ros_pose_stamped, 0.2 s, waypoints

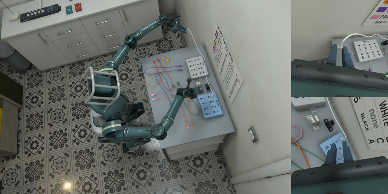R 685 -64 154, 68 18 -71, 73 -24 64, 18. L 713 448 205, 72 -27 -64, -35 -94 1, 15. Base. Camera 402 -697 1699, -6 41 -91, 97 -20 -16
right_pose: {position: {x: 0.6853, y: -0.0638, z: 0.1541}, orientation: {x: 0.709, y: 0.594, z: 0.345, w: 0.161}}
right_gripper: {position: 0.0178}
left_pose: {position: {x: 0.7130, y: 0.4482, z: 0.2047}, orientation: {x: 0.890, y: -0.157, z: 0.420, w: 0.080}}
left_gripper: {position: 0.0148}
base: {forward: 0.0000, left: 0.0000, turn_left: 0.000}

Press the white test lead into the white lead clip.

right_pose: {position: {x: 0.7109, y: -0.0210, z: 0.1495}, orientation: {x: 0.639, y: 0.652, z: 0.355, w: 0.204}}
left_pose: {position: {x: 0.7130, y: 0.4483, z: 0.2047}, orientation: {x: 0.890, y: -0.157, z: 0.420, w: 0.081}}
left_gripper: {position: 0.0003}
base: {forward: 0.0000, left: 0.0002, turn_left: 0.000}
